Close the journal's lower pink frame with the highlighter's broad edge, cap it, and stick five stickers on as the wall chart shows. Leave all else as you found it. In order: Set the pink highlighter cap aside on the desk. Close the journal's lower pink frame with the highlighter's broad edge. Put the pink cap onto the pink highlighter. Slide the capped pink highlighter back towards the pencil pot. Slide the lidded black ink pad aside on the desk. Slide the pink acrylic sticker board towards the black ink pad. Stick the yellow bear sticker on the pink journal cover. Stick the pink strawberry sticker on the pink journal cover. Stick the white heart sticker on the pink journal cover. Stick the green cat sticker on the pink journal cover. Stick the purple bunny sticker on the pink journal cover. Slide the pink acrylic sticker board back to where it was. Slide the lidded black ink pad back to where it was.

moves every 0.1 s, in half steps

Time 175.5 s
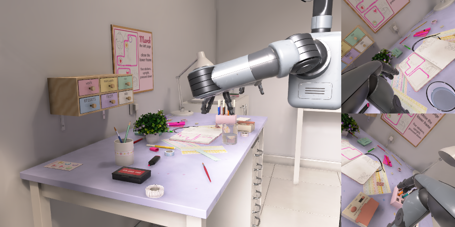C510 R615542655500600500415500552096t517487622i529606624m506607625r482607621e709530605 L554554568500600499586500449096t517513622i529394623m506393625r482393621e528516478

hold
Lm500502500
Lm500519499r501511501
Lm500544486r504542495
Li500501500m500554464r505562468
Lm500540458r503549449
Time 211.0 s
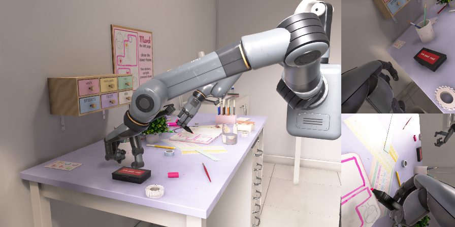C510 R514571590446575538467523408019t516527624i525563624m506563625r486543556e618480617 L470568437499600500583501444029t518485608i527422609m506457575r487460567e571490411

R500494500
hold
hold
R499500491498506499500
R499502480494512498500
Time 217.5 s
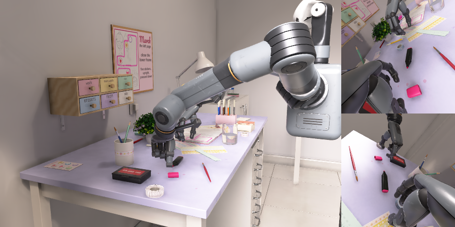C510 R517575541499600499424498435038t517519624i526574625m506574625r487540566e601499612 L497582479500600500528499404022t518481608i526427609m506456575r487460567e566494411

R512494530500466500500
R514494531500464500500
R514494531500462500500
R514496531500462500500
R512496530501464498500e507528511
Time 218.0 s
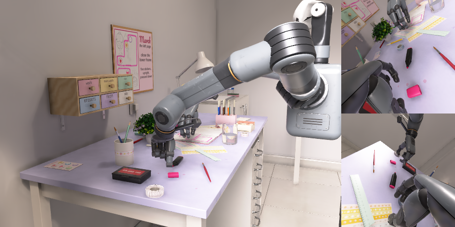C510 R521574550499600498450497413038t517519624i526574625m506574625r487540566e605507618 L497582479500600499528499404022t518481608i526427609m506456575r487460567e566494411

R513496528500466500500e504524508
R512494526500468500500e500520504
R510496521500476500500
R503498514500484500500
R502500507501492498500
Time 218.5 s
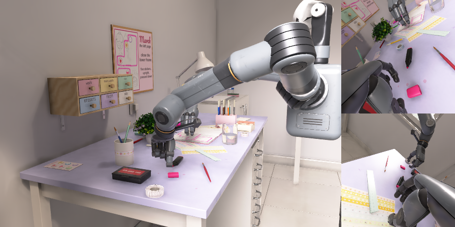C510 R523573555499600497471497404038t517519624i526574625m506574625r487540566e606511620 L497582479500600499528499404022t518481608i526427609m506456575r487460567e566494411

hold
hold
hold
L506508502
L511520504
L519534507502500501500
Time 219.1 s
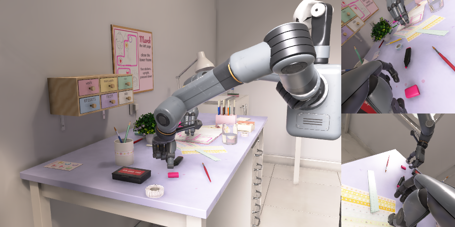C510 R523573555500600497471497404038t517519624i526574625m506574625r487540566e606512619 L498584479500600499528499404022t518481608i526427609m506456575r487460567e565494411

L523544508
L517544506
L509536503
L504524501
L502514501
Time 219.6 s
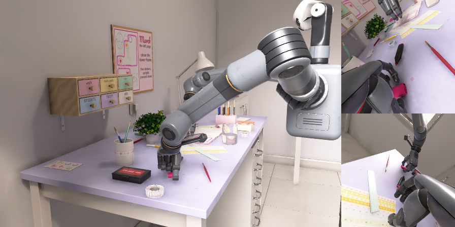C510 R523573555500600497471497404038t517519624i526574625m506574625r487540566e606512619 L501594481500600500527500404022t518481608i526427609m506456575r487460567e563497412

L500506500
L501506498
hold
Lt499500500
hold
L501504498
L501500498t500497500i500502500
Lt500495500i499505500
hold
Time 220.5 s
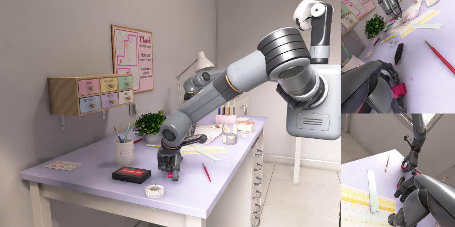C510 R523573555500600497471497404038t517519624i526574625m506574625r487540566e606512619 L501595481500600500528500404019t517478608i526429609m506456575r487460567e563497412

Li499505500
Lt500498500i499505500
hold
Lt500498500i500505500
Lt500497500i500505500
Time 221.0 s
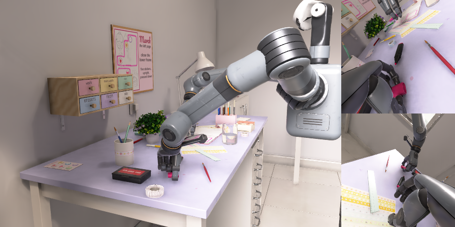C510 R523573555500600497471497404038t517519624i526574625m506574625r487540566e606512619 L501595480500600500528500404012t517475608i525436609m506456575r487460567e563497412

Lt500499499i500501499
Lt501496498i500503497m500500498r500500498
Lt501492497i499507496m500500497r500500497
Lm500500497r500500497
Lt501492498i499509497m500500497r500500497
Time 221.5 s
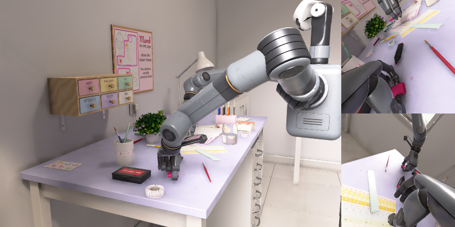C510 R523573555500600497471497404038t517519624i526574625m506574625r487540566e606512619 L501595480500600500528500404009t517472607i525437608m506456572r487460564e563497412

L502492501m500500497r500500497
L500486500m500500497r500500497
L500482500t502492497i499509496m500500497r500500497
L499482502
L499484502500494500500m500500497r500499497
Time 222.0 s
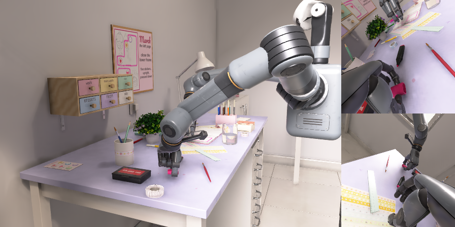C510 R523573555500600497471497404038t517519624i526574625m506574625r487540566e606512619 L501591481500600500528500404009t517472607i525438609m506456567r487460559e564496411

L499486504500488500500
L500486506500482500500
L500486506500474500500m500499498r500499499
L497488508500468500500
L498492510500466500500
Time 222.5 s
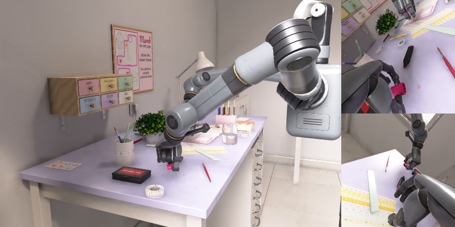C510 R523573555500600497471497404038t517519624i526574625m506574625r487540566e606512619 L501588482500600500546500411009t517472607i525438609m506455564r487458557e567492411

L498496510500466500500
L500498511502466501500
L500498513502466501500
L500500513502466501500
L498500510500466500500
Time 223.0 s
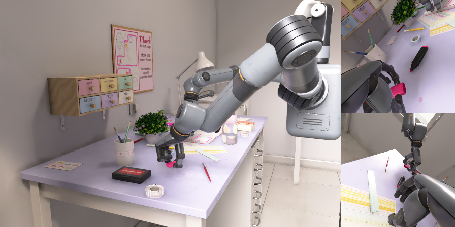C510 R523573555500600497471497404038t517519624i526574625m506574625r487540566e606512619 L500587485500600500572500431009t517472607i525438609m506455564r487458557e568491412

L498500510500466500500
L498500512502464501500
L496498511502464501500
L497498509500466500500
L498498510499466502500
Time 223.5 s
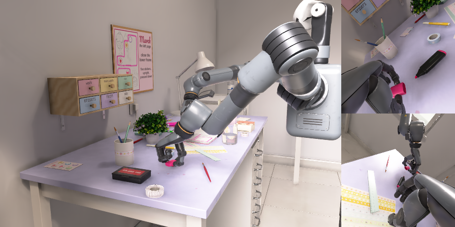C510 R523573555500600497471497404038t517519624i526574625m506574625r487540566e606512619 L500587488500600500591500458009t517472607i525438609m506455564r487458557e565495411

L498500510499466502500
L498500512500466500500
L498502510500468500500
L497504508500472500500
L497506508500478500500
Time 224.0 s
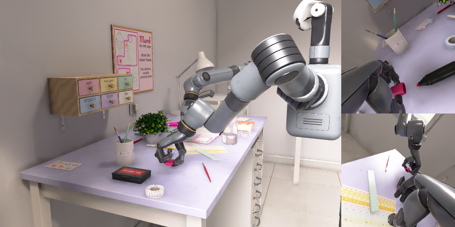C510 R523573555500600497471497404038t517519624i526574625m506574625r487540566e606512619 L499588490500600501599500488009t517472607i525438609m506455564r487458557e560501412

L500506506500486500500
L501504503500494500500
hold
L501500498498500499500
hold
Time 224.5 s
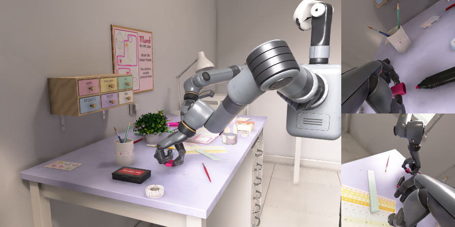C510 R523573555500600497471497404038t517519624i526574625m506574625r487540566e606512619 L499589491500600500600500494009t517472607i525438609m506455564r487458557e558503413

L499500502500500500500
hold
L502508507
L501516513500502500500
L501524515500504500500
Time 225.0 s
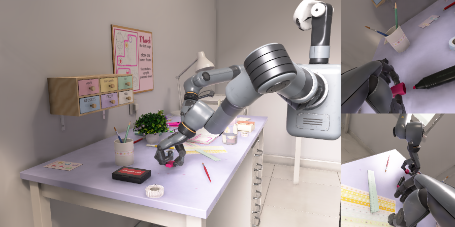C510 R523573555500600497471497404038t517519624i526574625m506574625r487540566e606512619 L499590492500600500600500494009t517472607i525438609m506455564r487458557e556505413

L500526513
L501520509
L501512503
hold
hold
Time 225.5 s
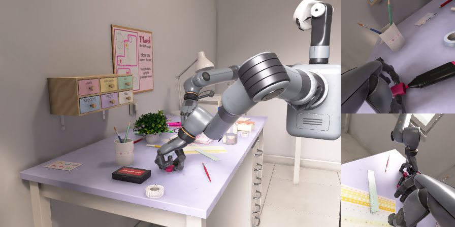C510 R523573555500600497471497404038t517519624i526574625m506574625r487540566e606512619 L499595494500600500600500493009t517472607i525438609m506455564r487458557e553509414

L500504500
L500508500
hold
L500508500
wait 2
L500506500
L500502500
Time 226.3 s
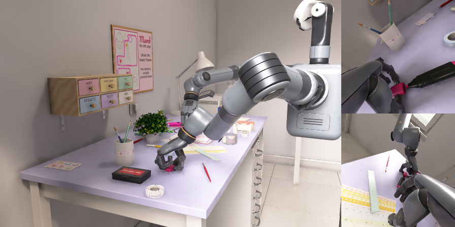C510 R523573555500600497471497404038t517519624i526574625m506574625r487540566e606512619 L499595494500600500600500493009t517472607i525438608m506455564r487458557e553510414

L500500500
L499498502
L501498503
L502498505
L503498510
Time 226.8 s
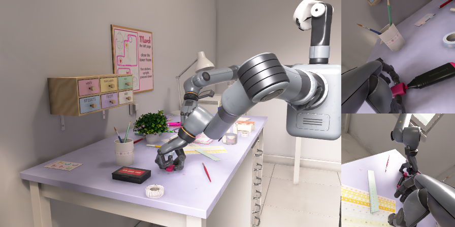C510 R523573555500600497471497404038t517519624i526574625m506574625r487540566e606512619 L499595495500600500600500493009t516472607i525438609m506455564r487458557e553510414

L504498512
L505500515
L506500517
L506500517
L506500517
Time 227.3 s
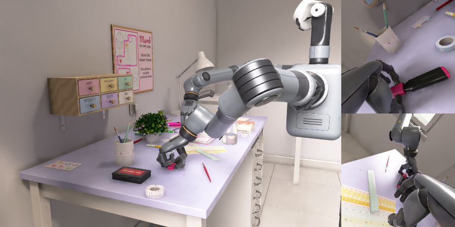C510 R523573555500600497471497404038t517519624i526574625m506574625r487540566e606512619 L501595499500600500600500493009t516472607i525438609m506455564r487458557e551513416

L505500517
L504500512
L503500510
L504500506
L501500503
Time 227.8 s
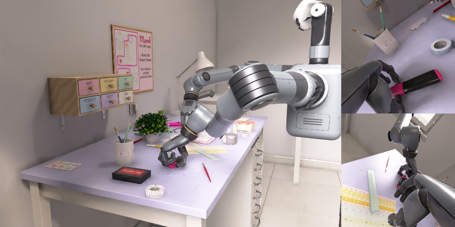C510 R523573555500600497471497404038t517519624i526574625m506574625r487540566e606512619 L502595502500600500600500493009t516472607i525438609m506455564r487458557e549515417

hold
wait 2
Rt500498500i500503500m500501500 Lt503492497i499510495r500499500
Rt499486501i502518499m500510500r500500506
Rt499467497i504536494m500529497r500510528
Rt500456489i505543487m500545489r497548547
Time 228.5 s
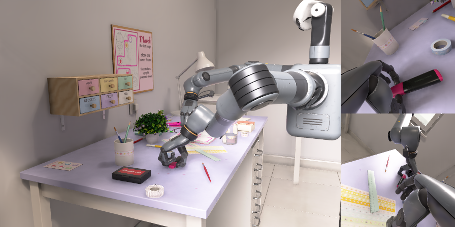C510 R523573555500600497471497404069t516504625i528593623m506587625r487540577e606512619 L502595502500600500600500493009t517472607i525438609m506455564r486457557e549515417

Rt501461484i504535484m500541486r494575534
Rt501475484i502521487r494572508
Rm500513491r496541492
Rm500506495r498516493
Rr499510495
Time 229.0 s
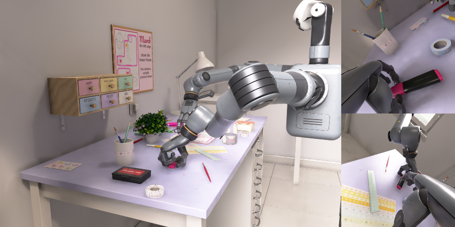C510 R523573555500600497471497404096t517463606i532630606m506630608r480624608e606512619 L502595502500600500600500493009t517472607i525438609m506455564r486457557e549515417

R496500494t500505503i499495504m500495504r500499503 Lt501496499i499505498
R491502484i499490509m500495505r500497503 Lt499500500i500501500
R481506463500502500500t500505504i499495504m500495504r501495504 L500490500t500501500i500499500
R470512442t500504505i499495504m500495504r500496503 L500474500t500502500i500499500
R461514426502502501500t500504505m500495504e451504448 L500462500t500503500i500498499
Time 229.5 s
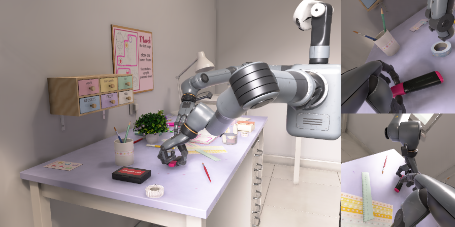C510 R519574547500600497470497405096t517470612i531622613m506624613r480623611e600513614 L502592502500600500600500493012t517474608i526436609m506455564r486457557e549514417

R458514418t500502502i500498501m500499500e450504439 L501460498i500498499
R455516413501502503500t499505502i500495502m500499500e449508430 L498462493500502500500t501507500i501492500m500501504r500501504
R455518413499504502500t500501501i500500501m500499501e452514427 L495468485t501504499i501493500m500501507r500501505
R456514416499504502500t500502501i500499501e456510422 L485470467500506500500t500502500m500501507r500501505
R459514421t500507504i500496502m500497502 L472470443500510500500i500499500m500500506r500501505
